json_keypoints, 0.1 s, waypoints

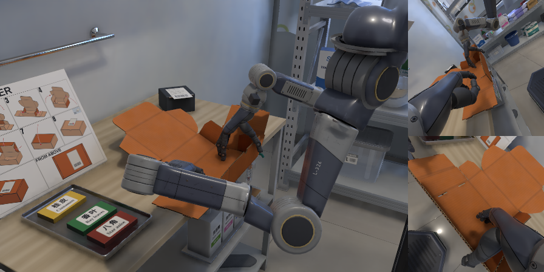R 412 -39 797, -34 1 -94, 88 36 -32, 96, tips 15 -9 123, 21 106 124, 4 106 125, -12 107 122, -28 103 103. L 410 273 819, 4 -34 -94, -13 93 -34, 0, tips 32 -78 94, 29 -110 121, 5 -40 64, -10 -37 59, -22 -38 55. Base. Camera -22 970 1372, 44 -79 -43, -87 -50 2
{"right": {"points": [452.9, -40.9, 909.9, 360.7, -60.5, 815.6, 462.3, -18.2, 778.9], "thumb": [15.2, -8.8, 122.9], "index": [21.3, 105.7, 124.1], "middle": [4.1, 106.2, 124.9], "ring": [-12.4, 106.6, 121.8], "little": [-27.6, 103.0, 103.0]}, "left": {"points": [404.6, 314.4, 931.6, 408.3, 282.6, 815.5, 410.8, 264.0, 822.4], "thumb": [32.4, -77.7, 94.0], "index": [28.8, -109.8, 121.0], "middle": [5.4, -40.0, 64.2], "ring": [-9.7, -37.3, 58.5], "little": [-21.7, -37.6, 54.6]}, "base": [0.0, 0.0, 0.000]}

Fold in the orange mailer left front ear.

{"right": {"points": [453.8, -40.8, 904.6, 360.1, -61.0, 811.9, 460.8, -18.2, 773.4], "thumb": [15.0, -8.0, 122.6], "middle": [4.0, 114.7, 123.8], "ring": [-12.5, 106.6, 122.0], "little": [-27.6, 104.6, 102.7]}, "left": {"points": [352.3, 298.4, 907.1, 355.9, 266.6, 791.0, 358.4, 248.0, 797.9], "thumb": [32.3, -77.6, 94.0], "index": [28.9, -109.9, 121.0], "middle": [5.4, -40.0, 64.5], "ring": [-9.8, -37.4, 58.3], "little": [-22.2, -37.7, 55.8]}, "base": [0.1, -0.1, -0.001]}
